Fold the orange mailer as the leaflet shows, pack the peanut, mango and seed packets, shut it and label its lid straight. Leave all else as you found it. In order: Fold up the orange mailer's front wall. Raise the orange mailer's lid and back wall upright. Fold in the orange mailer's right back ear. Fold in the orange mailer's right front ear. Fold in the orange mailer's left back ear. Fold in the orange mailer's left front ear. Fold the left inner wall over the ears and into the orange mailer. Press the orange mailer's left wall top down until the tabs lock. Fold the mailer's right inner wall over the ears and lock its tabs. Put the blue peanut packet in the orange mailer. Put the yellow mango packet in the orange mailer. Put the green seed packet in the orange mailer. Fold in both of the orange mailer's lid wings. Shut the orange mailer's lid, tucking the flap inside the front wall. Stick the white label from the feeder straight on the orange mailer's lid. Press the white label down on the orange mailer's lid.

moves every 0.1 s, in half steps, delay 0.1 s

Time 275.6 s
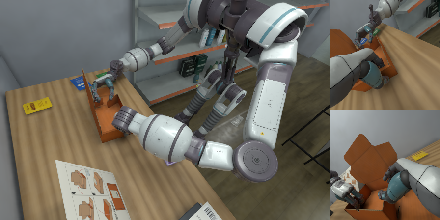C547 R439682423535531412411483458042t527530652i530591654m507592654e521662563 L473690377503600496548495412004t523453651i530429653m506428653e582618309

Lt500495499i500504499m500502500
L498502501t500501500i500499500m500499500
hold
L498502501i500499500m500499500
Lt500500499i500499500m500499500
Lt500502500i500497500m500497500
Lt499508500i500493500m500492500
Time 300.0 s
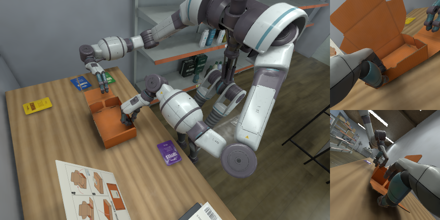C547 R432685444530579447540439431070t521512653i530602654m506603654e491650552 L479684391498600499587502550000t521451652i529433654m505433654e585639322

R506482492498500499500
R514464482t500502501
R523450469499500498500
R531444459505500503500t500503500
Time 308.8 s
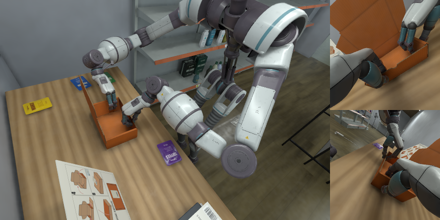C547 R446691423509598485553482417021t522551652i530592655m506592654e481645546 L479685391498600499587502550000t521451652i528434654m506434653e585640322

R498500501492500494500t503524490i500482496m500491498
R498500501
R500498500498500499500
hold
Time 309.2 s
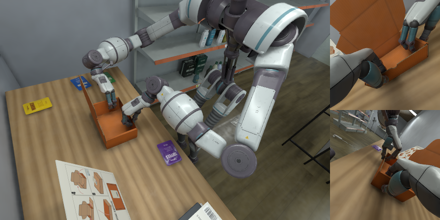C547 R446691423512598481552478417017t522553652i530590655m505590654e482646546 L479685391498600499586502550000t521451652i528434654m506434653e586640322

hold
L500504500
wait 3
R501502498505500505500
R503504497512500507500
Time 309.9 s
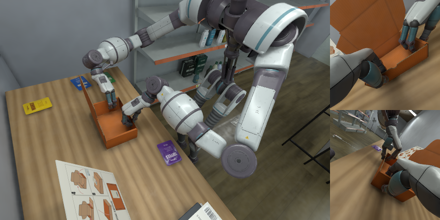C547 R446691423512598482552478417016t522553652i530590655m505590654e482646546 L479685391498600499586502550000t521451652i528434654m506434653e586640322

R503506495515500509500
R503510495517500510500
R503514497517500510500
R503518497517500510500
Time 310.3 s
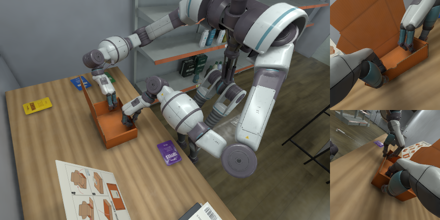C547 R446691423504600493553492416017t522552652i530589654m505589653e478643544 L479685391498600499586503550000t521451652i528434654m506434653e586640322

R503520497520500511500
R502524499517500510500
R500524500509500504500
R499522504499500498500
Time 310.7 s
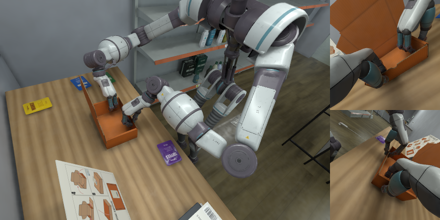C547 R446691422499600501553501415017t522551653i530588653m505588653e476642542 L480685391498600499586503550000t521451652i528434654m506434653e586640322

R497520505495500495500
R497518505495500495500
R497516505493500496500
R497514505493500496500 Lt502477491i501518492m500506498
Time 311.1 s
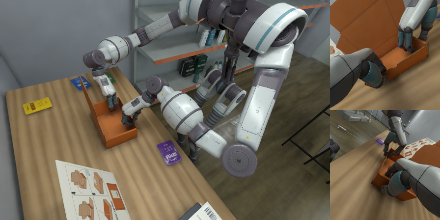C547 R446691423503600495553494415017t522551652i530588654m505589653e478643543 L479685391498600499586503550000t521451652i528434654m506434653e586640322

R497512505492500494500
R497510505492500494500
R497508505492500494500 Lt501476490i498515493m501505498
R499506502490500494500
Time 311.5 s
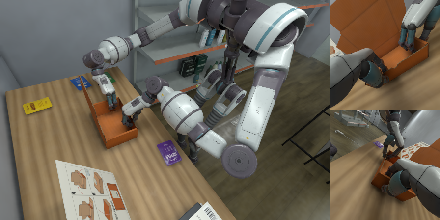C547 R446691423507599488552486416017t522552652i530589654m505590654e480644545 L480685391498600499586503550000t522452652i532434654m505434654e586640322

R499504502490498494500i499483496m501492497
R499502502490498494500
R499502502495500495500
R500500500
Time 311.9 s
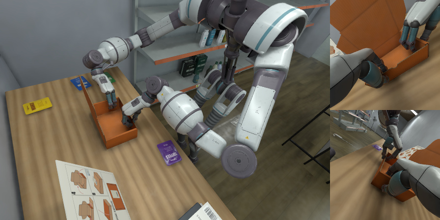C547 R446692424511598481552478417015t522554651i530588654m506589653e482646546 L480685391498600499586502550000t522452652i532434654m506434654e586640322

hold
hold
hold
hold
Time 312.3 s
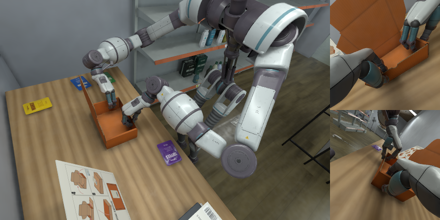C547 R446692424512598481552478417013t522554651i529587654m506587653e482646546 L479685391498600498586502550000t522452652i532434654m506434654e585640322

hold
hold
hold
hold
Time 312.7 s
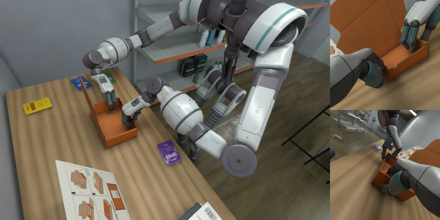C547 R446692424512598481552478417013t522554651i529586654m506587653e482646546 L479685391498600498586502550000t522452652i532434654m506434654e585640322

Rt503520491m500496499
hold
hold
R503502497505500505500t502512495i500492498m500497499
R505506495513500509500t500502500i500499500m500499500
